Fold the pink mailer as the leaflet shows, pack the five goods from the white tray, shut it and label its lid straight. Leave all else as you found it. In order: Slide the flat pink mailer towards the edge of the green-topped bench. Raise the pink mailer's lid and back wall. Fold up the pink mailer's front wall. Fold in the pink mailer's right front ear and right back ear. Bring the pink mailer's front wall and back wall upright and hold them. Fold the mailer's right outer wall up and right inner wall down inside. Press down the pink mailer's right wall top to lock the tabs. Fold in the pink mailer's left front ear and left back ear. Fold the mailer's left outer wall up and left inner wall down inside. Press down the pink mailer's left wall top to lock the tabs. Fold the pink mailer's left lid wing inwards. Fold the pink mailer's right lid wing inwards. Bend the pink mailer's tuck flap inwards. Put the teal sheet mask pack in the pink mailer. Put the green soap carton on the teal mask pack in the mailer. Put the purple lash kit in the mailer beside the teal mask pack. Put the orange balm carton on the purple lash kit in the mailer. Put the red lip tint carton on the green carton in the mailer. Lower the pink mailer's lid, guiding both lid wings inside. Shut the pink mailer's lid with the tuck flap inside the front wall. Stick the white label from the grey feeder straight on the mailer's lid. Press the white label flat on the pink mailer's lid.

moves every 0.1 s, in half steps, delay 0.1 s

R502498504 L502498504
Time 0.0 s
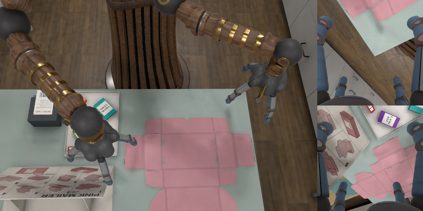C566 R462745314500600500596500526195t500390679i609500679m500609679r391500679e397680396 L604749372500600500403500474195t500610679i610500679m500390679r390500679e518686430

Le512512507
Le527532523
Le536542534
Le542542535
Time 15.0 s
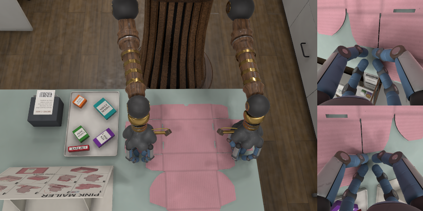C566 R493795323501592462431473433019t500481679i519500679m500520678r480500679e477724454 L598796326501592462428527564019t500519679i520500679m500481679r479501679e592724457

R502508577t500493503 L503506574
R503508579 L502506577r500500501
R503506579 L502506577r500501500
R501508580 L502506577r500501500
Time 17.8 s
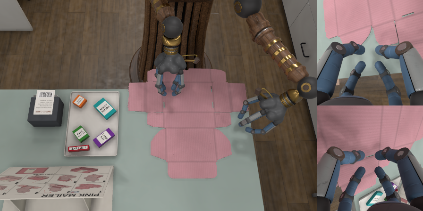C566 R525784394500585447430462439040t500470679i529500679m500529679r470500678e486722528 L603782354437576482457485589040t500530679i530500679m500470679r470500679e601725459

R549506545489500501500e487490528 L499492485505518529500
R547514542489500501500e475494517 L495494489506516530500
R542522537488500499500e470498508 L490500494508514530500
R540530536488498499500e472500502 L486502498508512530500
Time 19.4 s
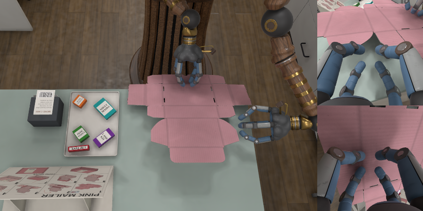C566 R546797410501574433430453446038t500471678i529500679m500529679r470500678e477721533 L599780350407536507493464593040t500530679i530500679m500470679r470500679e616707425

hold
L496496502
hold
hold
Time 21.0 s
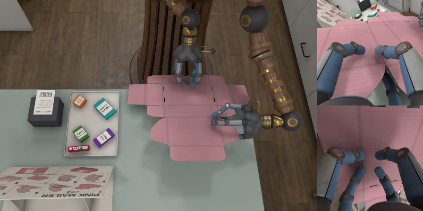C566 R546797410501574433430453446040t500470679i529500679m500529679r470500678e477721532 L570777352405531508496464593038t500529679i529500679m500471679r471500679e600714435

Lt500495500i495500500m500504500r505500500
Lt500495500m500504500
Lt500495500i495500500m500505500r505500500
Lt500495500i495500500m500505500r505500500
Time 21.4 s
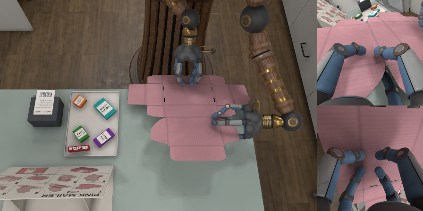C566 R546797410501574433430453446039t500470679i529500679m500529679r470500678e477721532 L570777352405530508496464593031t500525679i526500679m500474679r475500679e600714435

Lt500495500i495500500m500505500r505500500
Lt500495500i495500500m500505500r505500500
Lt500494500i495500500m500505500r505500500
Lt500494500i495500500m500505500r505500500
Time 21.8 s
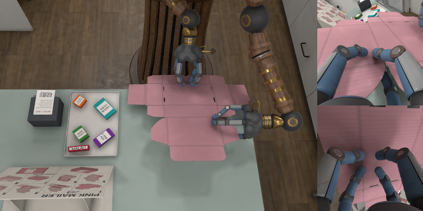C566 R546797410501574433430453446039t500470679i529500679m500529679r470500678e477721532 L570777352405530508496464593018t500518679i520500679m500480679r481500679e600714435

Lt500494500i494500500m500505500r506500500
Lt500494500i494500500m500505500r506500500
Lt500499499i494500499m500506499r501500499
Li494500499m500501499
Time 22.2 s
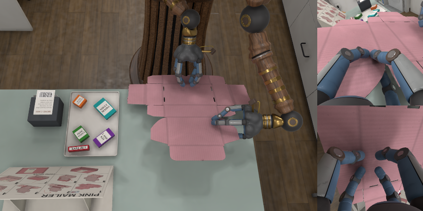C566 R546797410501574433430453446040t500470679i529500679m500529679r470500678e477721532 L570777352405530508496464593010t500513680i514500680m500484680r484500680e600714435

Lt500493496i493500496m500508496r509500495
Lt500483491i481499488m501520488r523500487
Lt500475485i469499477m501532478r535500477
Lt500474483i465500473m501535474r537501474
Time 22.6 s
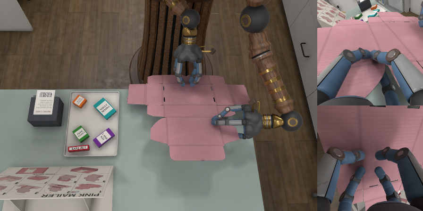C566 R546797410501574433430453446040t500470679i529500679m500529679r470500678e477721533 L570777352405530508496464593006t500511679i512500679m499486679r486499679e600714435

L498498501500500500500r536502474
Lr535503474
hold
L501498502
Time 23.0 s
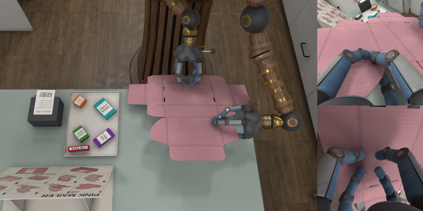C566 R546797410501574433430453446040t500470679i529500679m500529679r470500678e477721532 L570777352405529508497464593003t500509678i511500679m499487678r488498679e600714434

hold
Rt500499501
R492488488494500501500t500505500i495500500m500495500r504500500
R482466468482500500500t500511500i489500500m500489500r510500500
R481468456476500501500t500513499i488500500m500488500r511500500 Li466499473m503534474r534504475
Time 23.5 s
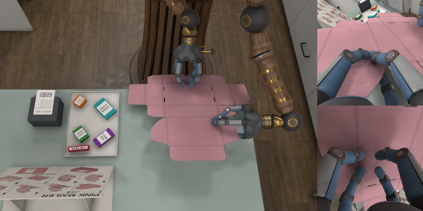C566 R545795408501572431430451448036t500472679i528500679m500528679r472500679e477721533 L570777352405529508497464593003t500509678i511500679m499487678r488498679e600714434

R488494457478500500500t500506500i495500500m500492500
R492512466484500499500t500508496i489500494m500489494r510500495 L497498504491500500500
R495514485489500501500t500516491i476500485m500477485r523500486 L498498505476502501500
R497510495494500501500t500519488i469500479m500470479r529500480 L499500507465502501500
